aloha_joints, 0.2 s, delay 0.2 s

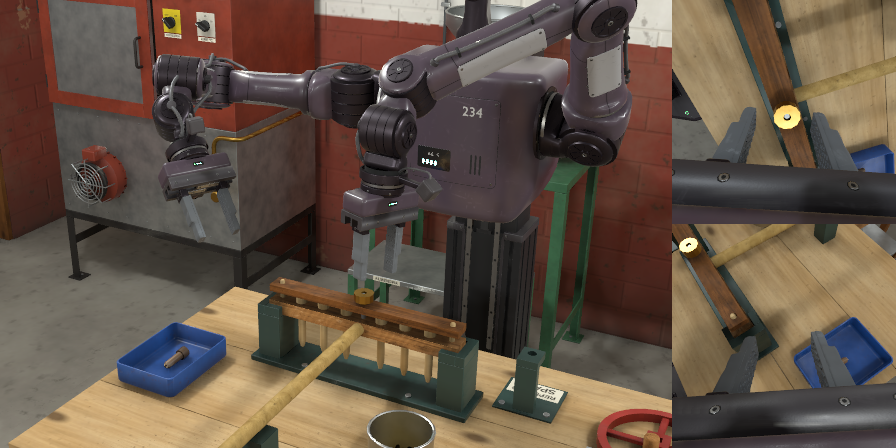R joints 86 81 -69 111 -64 26 -109, 500 -249 1072, 34 62 -71, 87 -49 -1, 48. L joints 145 7 -131 103 -45 42 -107, 469 17 1054, 9 -3 -100, 93 -37 9, 50. Torso joints 693. Base. Camera 1561 557 1631, -81 -45 -38, -49 87 0
[2.535, 0.125, -2.283, 1.794, -0.789, 0.726, -1.864, 0.45, 1.504, 1.413, -1.210, 1.940, -1.120, 0.452, -1.907, 0.44, 0.693, 0.000, 0.000, 0.000]

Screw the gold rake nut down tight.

[2.577, 0.507, -2.155, 2.122, -0.963, 0.361, -1.922, 0.45, 1.504, 1.413, -1.210, 1.939, -1.120, 0.451, -1.908, 0.44, 0.693, 0.000, 0.000, 0.000]
